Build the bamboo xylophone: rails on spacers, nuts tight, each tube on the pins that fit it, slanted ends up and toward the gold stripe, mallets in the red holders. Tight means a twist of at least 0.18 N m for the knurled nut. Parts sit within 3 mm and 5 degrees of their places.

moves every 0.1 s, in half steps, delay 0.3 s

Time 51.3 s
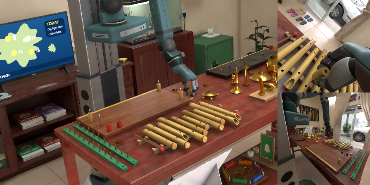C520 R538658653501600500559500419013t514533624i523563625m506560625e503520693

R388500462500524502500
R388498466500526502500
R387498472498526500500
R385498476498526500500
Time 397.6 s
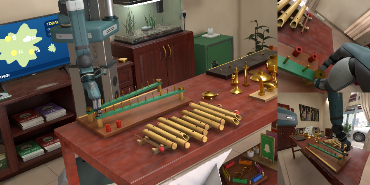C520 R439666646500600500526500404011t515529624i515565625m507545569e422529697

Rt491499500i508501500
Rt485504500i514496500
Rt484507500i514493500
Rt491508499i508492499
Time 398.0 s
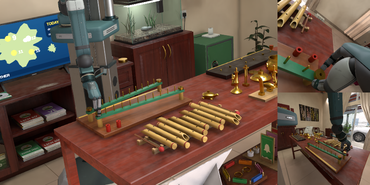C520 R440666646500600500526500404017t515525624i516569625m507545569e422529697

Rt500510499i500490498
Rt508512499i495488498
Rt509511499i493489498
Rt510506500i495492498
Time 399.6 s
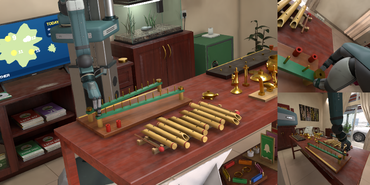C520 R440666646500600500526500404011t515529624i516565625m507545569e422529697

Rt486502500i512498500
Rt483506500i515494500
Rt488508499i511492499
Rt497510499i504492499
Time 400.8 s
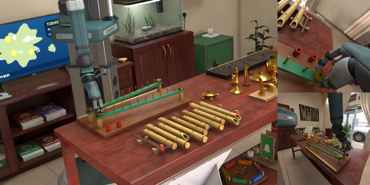C520 R440666646500600500526500404003t503534625i528560625m507545569e422529697

Rt513510496i494491496
Ri495490497
Rt509513496
Rt504500500i497501500
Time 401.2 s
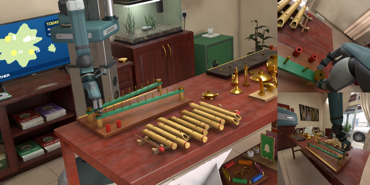C520 R440666646500600500526500404010t509529624i521564625m507545569e422529697

Rt503497500i498503500
Rt502496500i499504500
Rt497497500i503503500
Rt490500500i510500500
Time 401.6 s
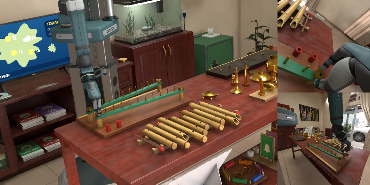C520 R440666646500600500526500404013t515527624i515566626m507545569e422529697

Rt485505500i515495500
Rt485508500i514493500
Rt493509499i507492499
Rt502511499i499490498
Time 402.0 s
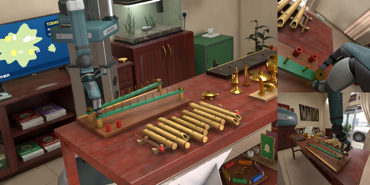C520 R440666646500600500526500404018t512524624i519569626m507545569e422529697

Rt508512499i493488497
Rt510508500
Rt510507499
Rt510507499i494492497
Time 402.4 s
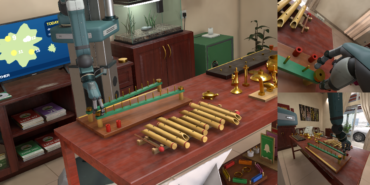C520 R440666646500600500526500404003t501534624i531559625m507545569e422529697

Rt511507498
Rt512508497i493492496
Rt512509497i493491496
Rt513510497i493491496
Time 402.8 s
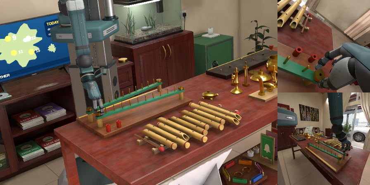C520 R440666646500600500526500404005t503533624i527561626m507545569e422529697

Rt512511497i494489497
Rt511512496
Rt505500500i497500500
Rt503498499i499502499
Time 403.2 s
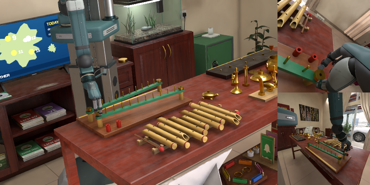C520 R440666646500600500526500404011t510529624i519565625m507545569e422529697

Rt501496499i499504499
Rt499497500i501503500
Rt492499500i507501500
Rt486503500i513497500
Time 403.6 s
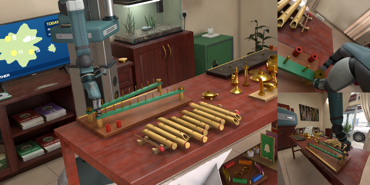C520 R440666646500600500526500404014t516527624i515567626m507545569e422529697

Rt484507500i515493500
Rt490508500i510492500
Rt499510500i502491499
Rt506512499i495489497
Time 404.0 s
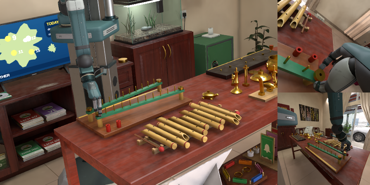C520 R440666646500600500526500404015t506526624i525567625m507545569e422529697

Rt509512499i493488497
Rt510507500i495492498
Rt510506499i495492497
R498502500t511506498i494493496
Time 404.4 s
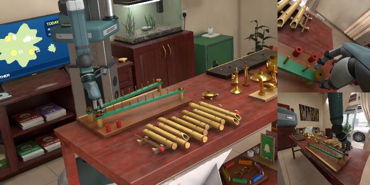C520 R440666646500600500526500404001t501535624i529559625m507545569e422529697

Rt511507497i493492496
Rt511508497i493492496
Rt511509497i493491497
Rt511510497i494490497
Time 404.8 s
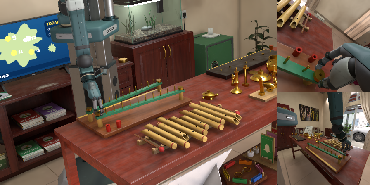C520 R440666646500600500526500404005t505532624i526561625m507545569e422529697

Rt510511497
Ri498489497
Rt503499500i498501500
Rt502496500i499505500
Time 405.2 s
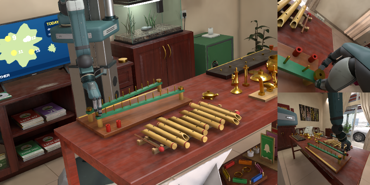C520 R440666646500600500526500404010t512529624i518564625m507545569e422529697

Rt500496500
Rt495497499i504503499
Rt488501500i511499500
Rt484505500i515495500
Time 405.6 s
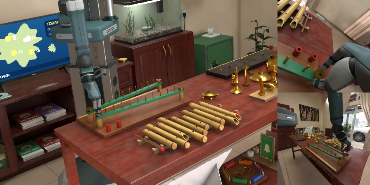C520 R439666646500600500526500404014t516527625i515566626m507545569e422529697

Rt486508500i513493500
Rt495509499i505491499
Rt504511499i497489498
Rt509512499i493488497
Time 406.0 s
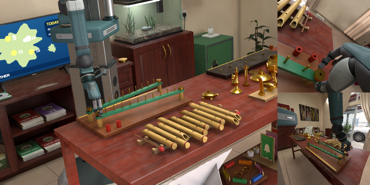C520 R439666646500600500526500404015t505526625i526567625m507545569e422529697

Rt510507500i494491498
hold
Rt510506499i495492497
Rt511506498i494492496
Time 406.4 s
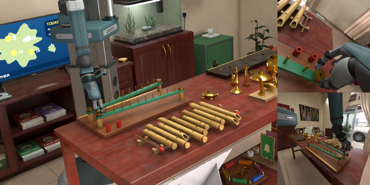C520 R440666646500600500526500404002t502535624i529559625m507545569e422529697

Rt512507497i493492496
Rt512508497i492492496
Rt512509497i493491497
Rt511511497i494490497
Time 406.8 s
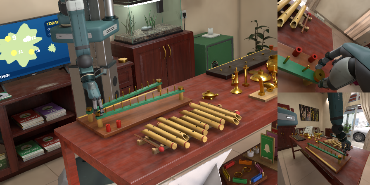C520 R440666646500600500526500404006t505532624i526561625m507545569e422529697

Rt510512497
Rt505500500i498500500
Rt503497500i499503500
Rt502496499i499504499
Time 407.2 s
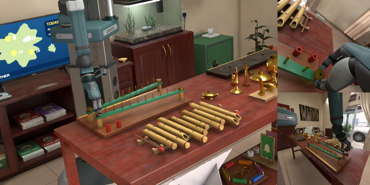C520 R440666646500600500526500404011t513528624i516565625m507545569e422529697

Rt498497499i502503499
Rt491500500i509501500
Rt485504500i514496500
Rt484508500i514493500
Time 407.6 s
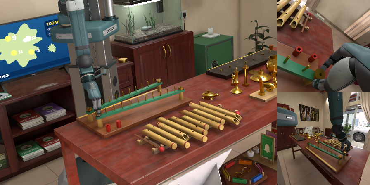C520 R439666646500600500526500404016t517525624i515568625m507545569e422529697

Rt491509500i508492500
Rt500510499i500491499
Rt508512499i495489498
Rt509511499i493488497
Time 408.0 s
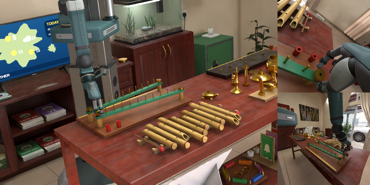C520 R439666646500600500526500404010t500529624i530564625m507545569e422529697

Rt510507499i494491497
Rt510506499
Rt511506498i494492496
Rt512507498i493492496
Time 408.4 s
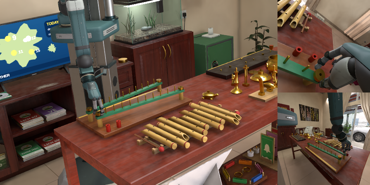C520 R439666646500600500526500404002t501535624i529560626m507545569e422529697

Rt513508497i493491496
Rt513509497i493490496
Rt512510497i494489497
Rt511511497
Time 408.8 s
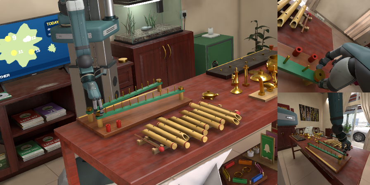C520 R439666646500600500526500404007t505532624i524563625m507545569e422529697

Rt509512497i499488497
Rt504498500i499501500
Rt502495500i499504500
Rt500496499i500504499
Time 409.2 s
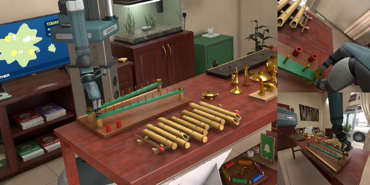C520 R439666646500600500526500404011t514529624i515565626m507545569e422529697

Rt494498499i506502499
R500500500t487502500i512498500
Rt484506500i515494500
Rt488508500i511492500
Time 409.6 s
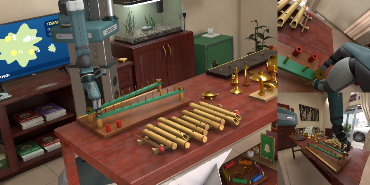C520 R440666646500600500526500404017t516525624i515569625m507545569e422529697

Rt497509500i504491499
Rt505511499i496489498
Rt509512499i493488497
Rt510507500i494492498
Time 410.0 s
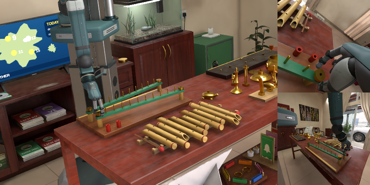C520 R440666646500600500526500404008t499531624i531562625m507545569e422529697

hold
Rt511506499i495493497
Rt511507498i494492497
Rt511508497i493492496
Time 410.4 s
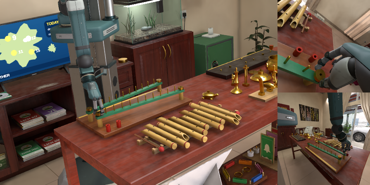C520 R440666646500600500526500404003t502534624i528559625m507545569e422529697

Rt512509497i493491496
Rt512510496i494491496
Ri495489496
Rt509512496
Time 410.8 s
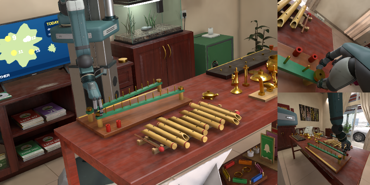C520 R440666646500600500526500404008t507531624i523563626m507545569e422529697

Rt504499500i498501500
Rt502497500i499504500
Rt501496500i499505500
Rt496497500i503503500
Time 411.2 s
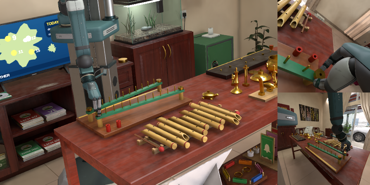C520 R440666646500600500526500404011t516528624i515564625m507545569e422529697

Rt489500500i510500500
Rt484505500i515495500
Rt485508500i514493500
Rt493509499i507492499
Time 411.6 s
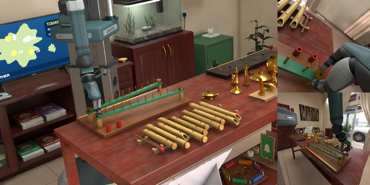C520 R440666646500600500526500404017t516525624i515569625m507545569e422529697

Rt502510499i498490498
Rt508512498i493488497
Rt511507500
Ri495492498
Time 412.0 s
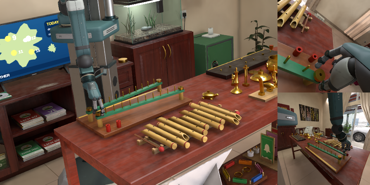C520 R440666646500600500526500404005t499533624i532561625m507545569e422529697

Rt510506499i495492497
Rt510507498i494492497
Rt511507497i493492496
Rt512508497i493492496
